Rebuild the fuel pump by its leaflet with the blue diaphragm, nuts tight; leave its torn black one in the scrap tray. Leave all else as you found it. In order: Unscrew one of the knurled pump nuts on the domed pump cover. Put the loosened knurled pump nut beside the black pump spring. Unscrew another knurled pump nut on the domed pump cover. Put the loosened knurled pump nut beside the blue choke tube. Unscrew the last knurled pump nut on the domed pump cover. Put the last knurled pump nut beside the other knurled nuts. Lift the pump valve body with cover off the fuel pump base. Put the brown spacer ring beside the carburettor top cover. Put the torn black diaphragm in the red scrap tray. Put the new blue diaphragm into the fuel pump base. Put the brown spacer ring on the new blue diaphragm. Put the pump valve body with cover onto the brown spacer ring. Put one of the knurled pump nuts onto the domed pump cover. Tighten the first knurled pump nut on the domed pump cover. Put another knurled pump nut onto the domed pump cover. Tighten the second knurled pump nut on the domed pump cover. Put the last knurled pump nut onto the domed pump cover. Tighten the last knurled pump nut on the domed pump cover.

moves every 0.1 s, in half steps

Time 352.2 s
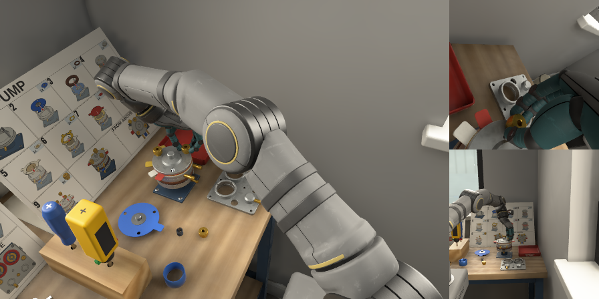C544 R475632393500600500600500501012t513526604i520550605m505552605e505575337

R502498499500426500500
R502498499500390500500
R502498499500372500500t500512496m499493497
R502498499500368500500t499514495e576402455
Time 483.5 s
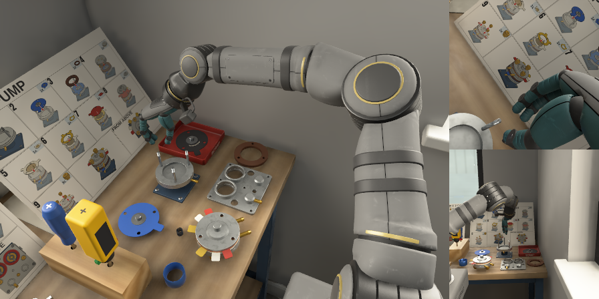C544 R461626390500600500401500516020t512523605i520556605m505555605e550567345

R453512374498436501500
R456526384498446501500
R460542393498460501500
R462560403500476500500
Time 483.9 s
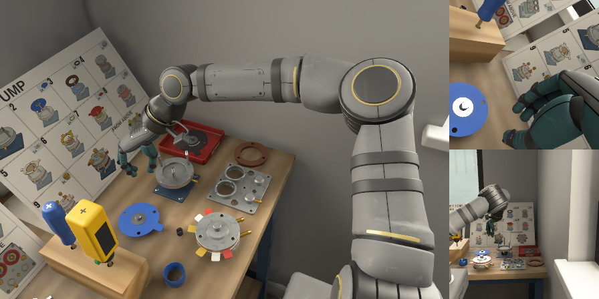C544 R453631372500600500401500487020t512523605i520556605m505555605e549569346

R467574412500488500500e481510507
R475568430
R486544456
R493520481
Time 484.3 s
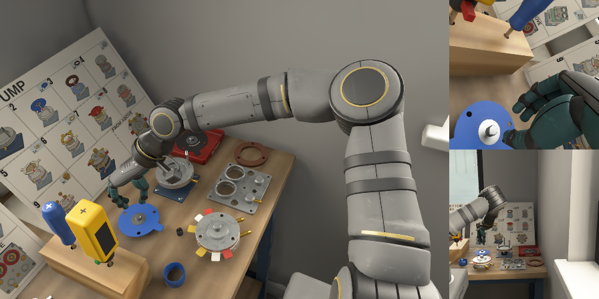C544 R450641361500600500401500484020t512523605i520556605m505555605e546570347

hold
hold
hold
R500518500
R502534499499498498500
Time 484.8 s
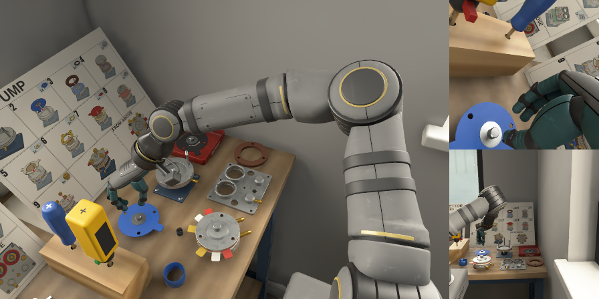C544 R449641361500600500401500484020t512523605i520556605m505555605e546570347

R502546499
R503546501500498500500
R503542501500498500500
R502536499
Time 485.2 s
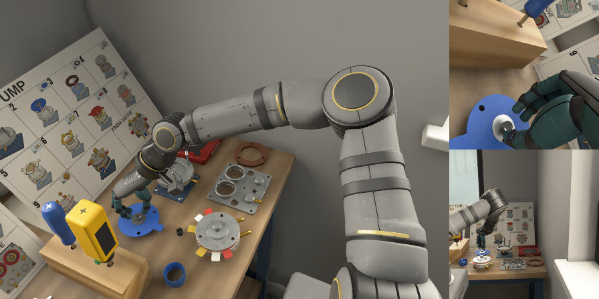C544 R450649361500600500402500483020t512523605i520556605m505555605e545574348

R500524500
hold
hold
hold
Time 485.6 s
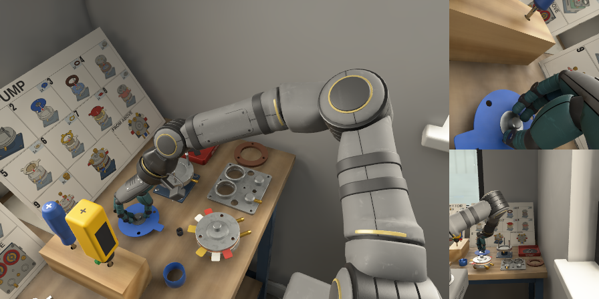C544 R450652361500600500402500482020t512523605i520556605m505555605e544575349

hold
Rt500506500i500495500m500496500
hold
Rt500506500i500495500m500495500
Rt500506500i500495500m500495500
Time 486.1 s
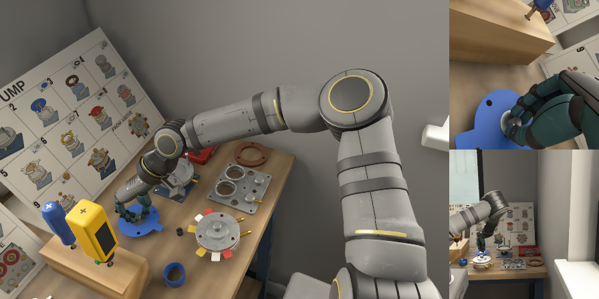C544 R450652361500600500402500482010t512528605i520551605m505551605e544575349

Rt500505500i500495500m500495500
Rt500501500i500494500m500501500
Rt501505498i500498499m500498499
Rt501510496i499497498m500496498
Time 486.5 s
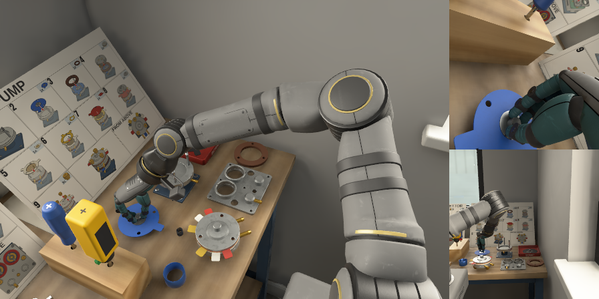C544 R450652361500600500402500482007t513529605i520548606m506550605e544575349

Rt501509497i499498498
Rt501507498m500497499
hold
hold
R500472500
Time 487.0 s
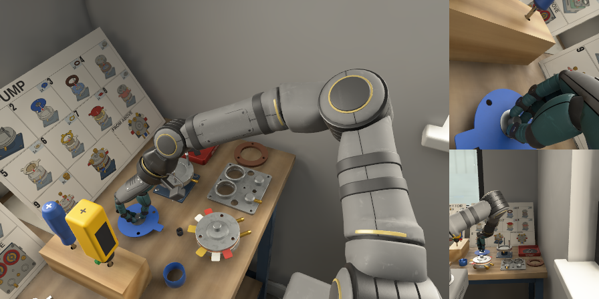C544 R450652361500600500402500482006t513530605i520549605m506549605e544575349

R500444500
R502420504
R504414509
R511416519m499497498
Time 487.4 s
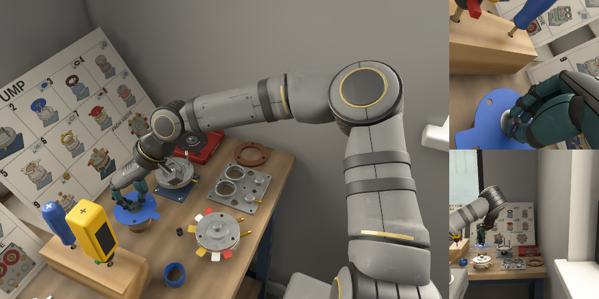C544 R450640362500600500402500482006t513530605i520549605m506549605e546571347

R518420529i499496499
R529432546t500507498
R537446560e527508500
R546464573e528520507
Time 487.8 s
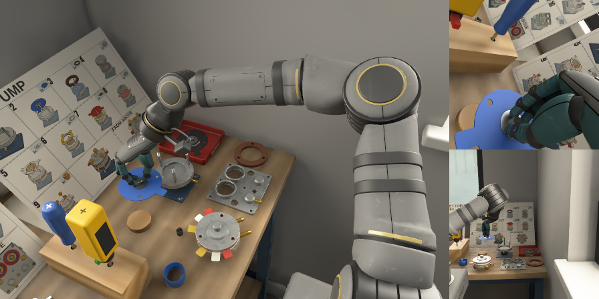C544 R455629369500600500402500482006t512530605i520549605m505549605e550568345

R551478580t501508498
R552492581m500497499
R549502581
R544510570502500499500i499495498
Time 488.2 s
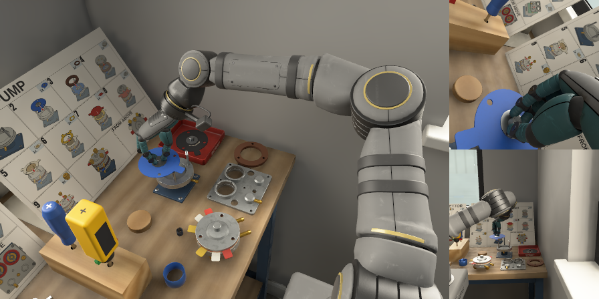C544 R464628382500600500402500482006t512531605i520549605m505549605e553573347

R536514558
R524512537
R512506521
R503502507
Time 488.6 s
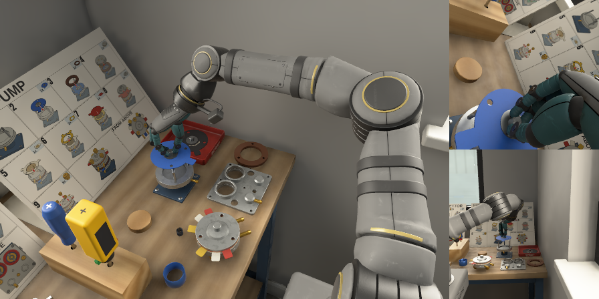C544 R468629388500600500402500482006t512531605i520549605m505549605e554576348

hold
hold
R500504500499498498500
R500506500499496498500
R498510501498496496500
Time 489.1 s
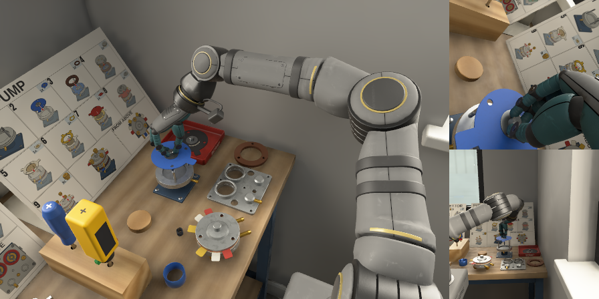C544 R468630388501600500402501481006t512531605i520549605m505549605e554576348

R498510501
R500510500499498498500
R500508500
R500506500
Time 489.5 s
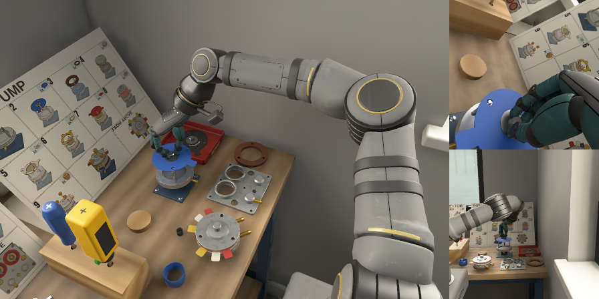C544 R468632388502600500402502480006t512531605i520549605m505549605e553577349

R500506500
hold
hold
hold
hold
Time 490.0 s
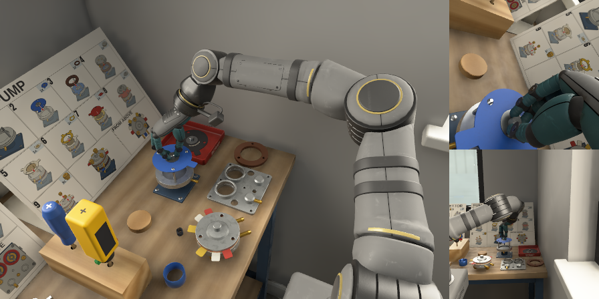C544 R468632388502600500402502480006t512531605i520549605m505549605e553577349

R497516499
R497532499
R499546498501500502500
R500546500
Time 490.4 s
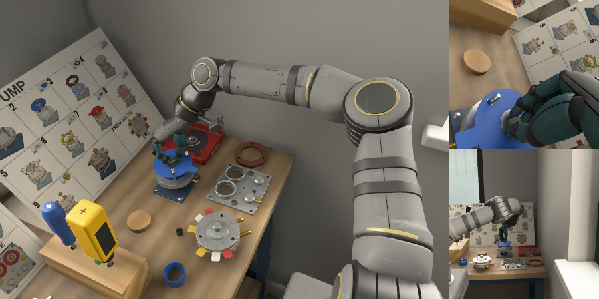C544 R468637388502600500402502480006t512531605i520549605m505549605e553579349

R500540500
R500532500
R499522498
hold
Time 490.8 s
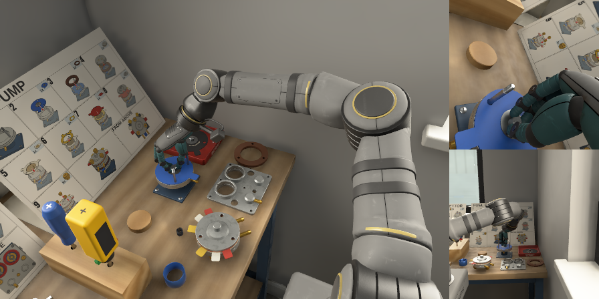C544 R468643388501600500402501480006t512531605i520549605m505549605e553581350

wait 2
Rt500506498i499497499m500498499
Rt500502500i500499500m500499500
Rt500499500i500501500m500501500
Rt500498500i500501500m500501500
Rt500498500i500502500m500502500
Rt500497500i500502500m500503500
Rt500493500i500506500m500506500
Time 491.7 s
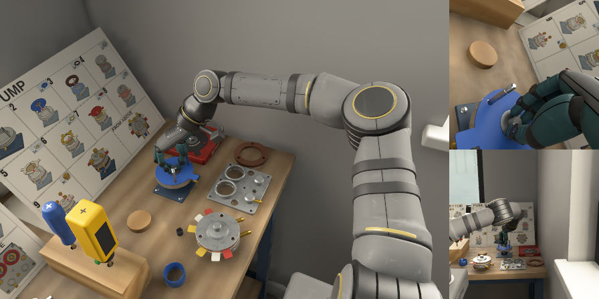C544 R468643388501600500402501480011t512528605i520551605m505552605e553581350

hold
Rt501496500i500506500m500503500
hold
R498496501
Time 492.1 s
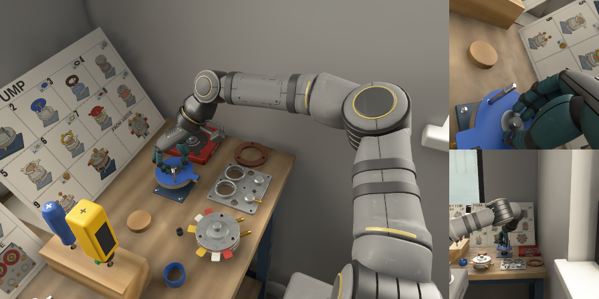C544 R468643388501600500402501480021t513523605i520557605m505556605e553581350

R498476501i500498500e502498499
R498452501
R501432502m501499500
R501428502t500501500
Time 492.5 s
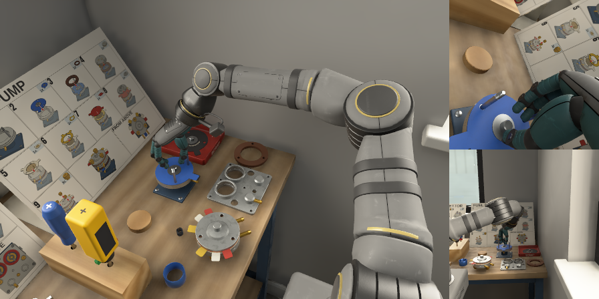C544 R468637388501600500402501480021t513523605i520556605m505556605e554580350

R500446500m500499500
hold
hold
hold
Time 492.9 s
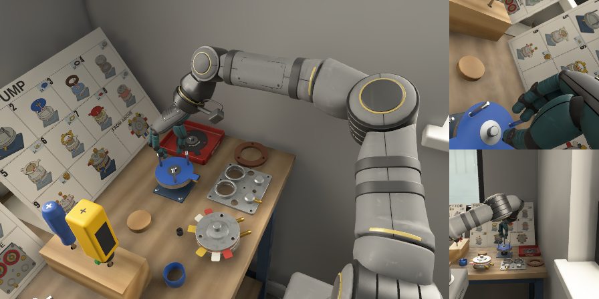C544 R468630388501600500402501480019t513524605i520555605m505555605e554577349

hold
hold
Rt499493501i501509501m500504501
Rt499476501i501527499m500519501
Rt499459494i499543491m500535497
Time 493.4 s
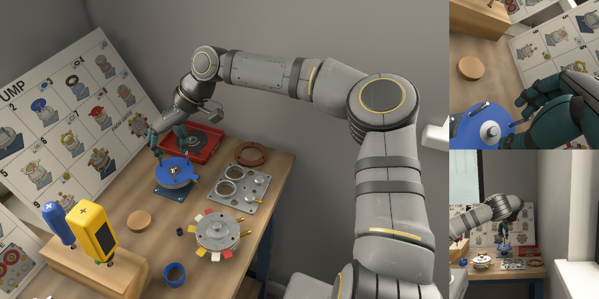C544 R468630388501600500402501480048t512509607i521573606m505567606e553577349

Rt499457486i497540487m499546487
Rt500467483i497529485m498534488
hold
Rt501493494m499509494
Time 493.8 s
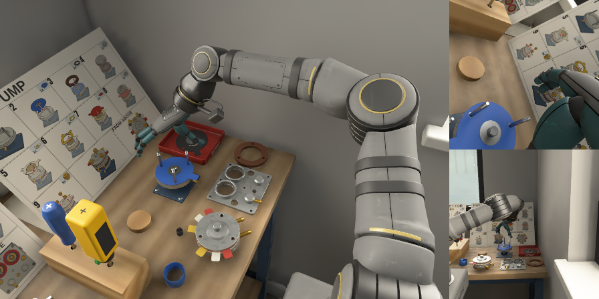C544 R468630388501600500402501480081t512470590i518609591m504606594e553577349

Rt501498498m500505496
R504500503500504500500t501502502i500498502m500496503
R530500517500526500500t500508507i500492507m500489509
R561502535501550502500t500511509i500489509m500489508
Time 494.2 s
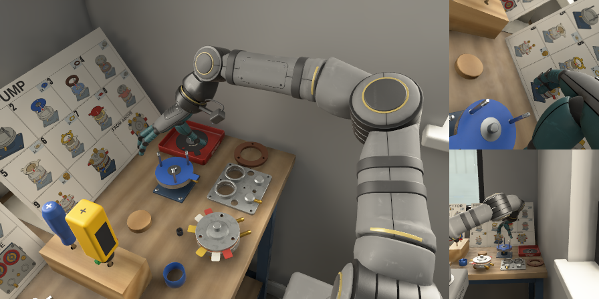C544 R470630389501600500401501486081t513474594i518605594m503602598e555576348

R587504547501570502500t500510507i500492506m500494504
R596506552501580502500i500494504m500497501
R598506553503582501500t500503501i500493503m500495502
R598508553503584501500t500494496i500498501m500499501
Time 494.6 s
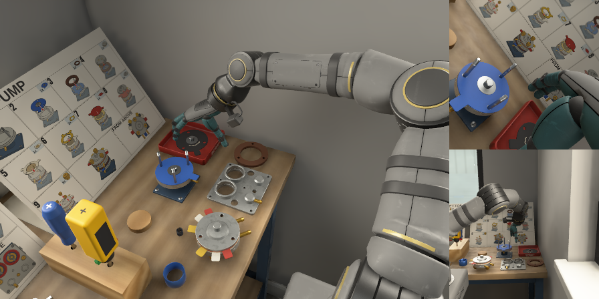C544 R485631398500600501404500529081t513482599i518596600m504596601e564568341

R599508555501584502500t500498499e516438446
R598508553501582502500t500507503i500496502m500498500e500440449
R596512552501578502500t501522507i500485505m500492501e484446457
R589518548501574502500t500501500i500501499m500501499e470450465
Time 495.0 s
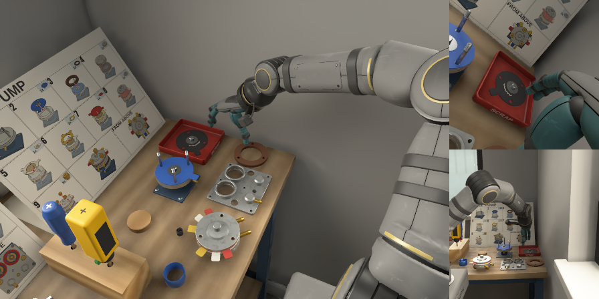C544 R501633406499600501427499569081t513491602i518588603m504592602e566558332

R578530543501562502500m500504499
R564546536500550500500
R545566525502532499500i500504499
R527578516502518499500
